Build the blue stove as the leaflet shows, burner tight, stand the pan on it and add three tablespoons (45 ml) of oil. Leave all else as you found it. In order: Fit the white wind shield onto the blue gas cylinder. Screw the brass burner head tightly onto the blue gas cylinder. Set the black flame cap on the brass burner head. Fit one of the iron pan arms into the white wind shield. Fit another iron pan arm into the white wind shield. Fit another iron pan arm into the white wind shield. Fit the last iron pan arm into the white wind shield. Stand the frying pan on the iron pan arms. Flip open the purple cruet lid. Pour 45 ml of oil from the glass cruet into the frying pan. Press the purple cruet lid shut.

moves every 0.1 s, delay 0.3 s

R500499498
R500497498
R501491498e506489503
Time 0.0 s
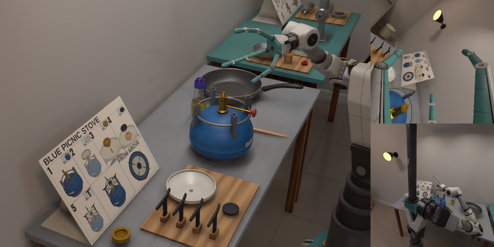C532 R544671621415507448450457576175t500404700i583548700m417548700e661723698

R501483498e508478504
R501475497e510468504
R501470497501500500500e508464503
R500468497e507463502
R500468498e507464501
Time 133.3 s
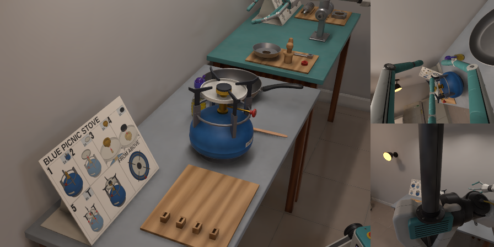C532 R570675731413539470548582468058t500465700i531517699m469518700e720659741

B465462516
B468466515
B472470513
B476474511
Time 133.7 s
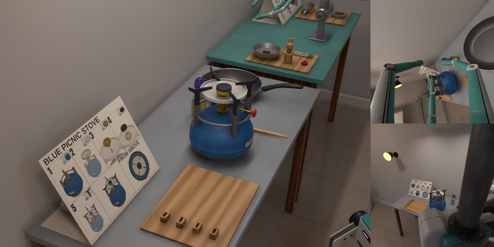C532 R576675744415539465550582471058t500465700i531517699m469518700e726659762

B479478510
B483482508
B488486506
B492491504
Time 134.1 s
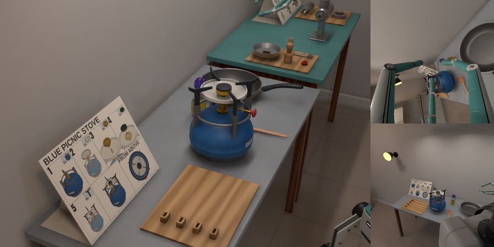C532 R580675753416539462551582473058t500465700i531517699m469518700e729659778

B496495502
hold
hold
hold
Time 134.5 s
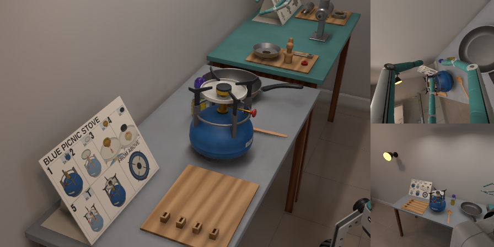C532 R581675756417539461551582473058t500465700i531517699m469518700e730659785

hold
hold
hold
R500498498
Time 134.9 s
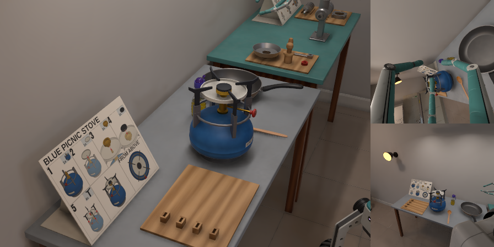C532 R581674756417540461551582474058t500465700i531517699m469518700e730659786

R497497496501500501500e497498501
R493496493501501502500e495492503
R489495491502502504500e493488504
R485495487502502505500e490482506
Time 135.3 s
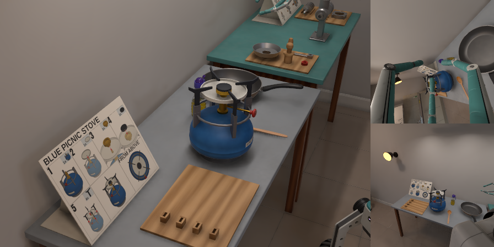C532 R581674756417539461551582473058t500465700i531517699m469518700e730659786

R481495484503503505500e486478507
R478498480503503506500e481475507
R477502477502505506500e477473506
R477509475502506505500e473472505
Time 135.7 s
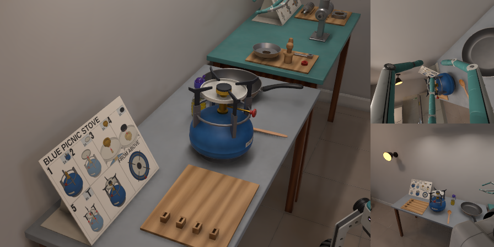C532 R577673753415536463547584474058t500465700i531517699m469518700e728654787

R478516473502507505500e471472504
R480524472503508504500e466475502
R485536475503510501500e461480499
R490544477504512500500e460485497
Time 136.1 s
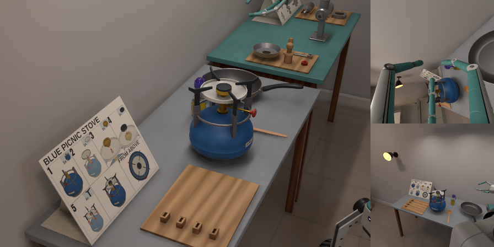C532 R568674746411532469540588474058t500465700i531517699m469518700e721644790

R497552479504513498500e458489495
R506559483506514497500
R514565487507515495500
R523568492508515494500
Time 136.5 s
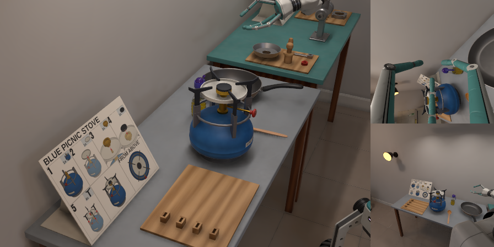C532 R563688739407531480536589473058t500465700i531517699m469518700e708635790

R531568495509515492500
R537565499510514491500
R541560501511513491500
R542553502511511491500
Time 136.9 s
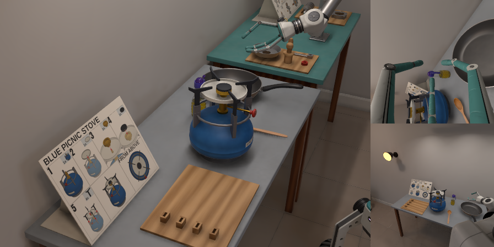C532 R567711736407538498537589474058t500465700i531517699m469518700e694634786

R541545502510510492500e482518490
R537536503509508493500e486515492
R531527502507506494500e491513494
R522517502505504496500
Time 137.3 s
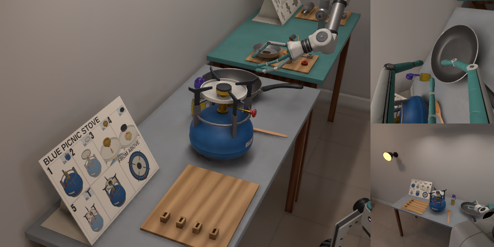C532 R581732738413546517543588480058t500465700i531517699m469518700e682638782

R513509501503503498500
hold
hold
hold
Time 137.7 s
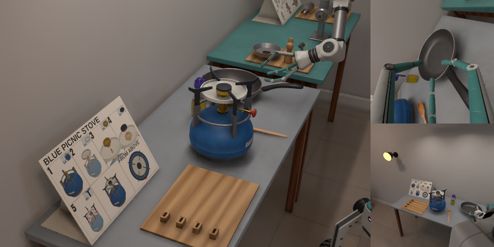C532 R591742740417550526547587484058t500465700i531517699m469518700e678643779

R501505499
R500512499e497508497
R499523499e492514493
R499530500e490518491
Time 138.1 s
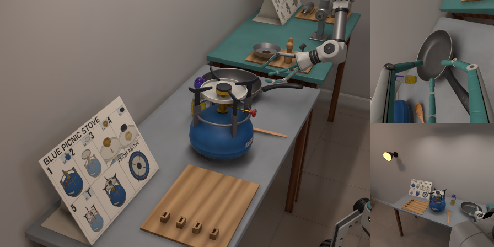C532 R592742740418550527547587484058t500465700i531517699m469518700e678644779

R499533500e487519488
R500531500
R500523499
R502516499
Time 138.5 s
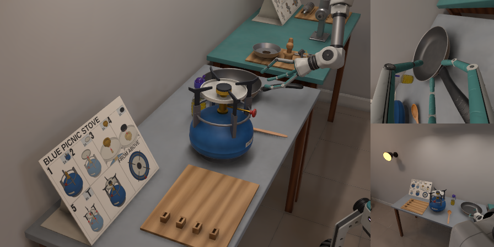C532 R591751740418550527547587484058t500465700i531517699m469518700e675648777

R501508499
R502503499501500499500
hold
R501498500t500503500i498499500m503499500
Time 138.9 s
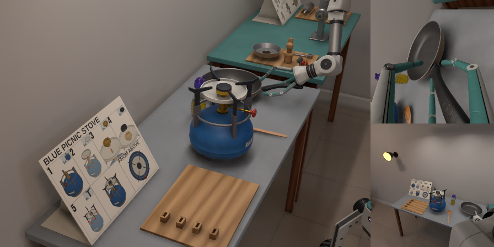C532 R591759740418550527547587484058t500465700i531517699m469518700e672653773

Rt500509500i493496500m508496500
Rt500513500i490494500m511494500
R501498499t500506500i491495500m504497500
Rt500504500i496498500m504497500
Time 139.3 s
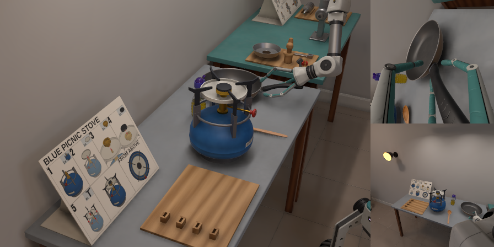C532 R591760740418550528548586485055t500467700i530517699m471517700e671654773

Rt500504499i498499499m504498499
Rt500510497i492495497m511494497
Rt500518494i480488493m522487492
Rt500525490i467481485m534480484
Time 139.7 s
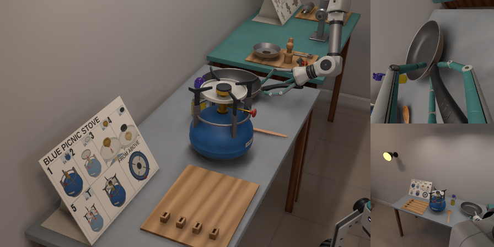C532 R591760740418550528548586485034t500477700i520512699m479512700e671654773

Rt500522491i463480483m538479482
Ri463481482m538480481
Rt500519492
hold
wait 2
